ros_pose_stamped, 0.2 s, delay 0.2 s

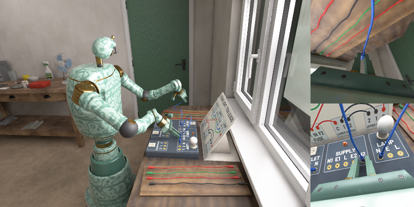R 559 -64 69, 75 0 -67, 1 -100 0, 19. L 589 398 128, 32 49 -81, -60 77 22, 10. Base. Camera 622 -1115 717, -17 91 -37, 98 16 -7
right_pose: {position: {x: 0.5588, y: -0.0643, z: 0.0690}, orientation: {x: -0.913, y: -0.005, z: -0.409, w: 0.000}}
right_gripper: {position: 0.0187}
left_pose: {position: {x: 0.5889, y: 0.3983, z: 0.1277}, orientation: {x: -0.281, y: 0.910, z: 0.196, w: 0.235}}
left_gripper: {position: 0.0104}
base: {forward: 0.0000, left: 0.0000, turn_left: 0.000}

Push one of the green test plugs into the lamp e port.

right_pose: {position: {x: 0.4980, y: -0.1010, z: 0.1165}, orientation: {x: -0.953, y: -0.001, z: -0.303, w: 0.001}}
right_gripper: {position: 0.0257}
left_pose: {position: {x: 0.5873, y: 0.3276, z: 0.1665}, orientation: {x: 0.103, y: 0.943, z: 0.246, w: 0.198}}
left_gripper: {position: 0.0001}
base: {forward: -0.0001, left: -0.0001, turn_left: 0.000}
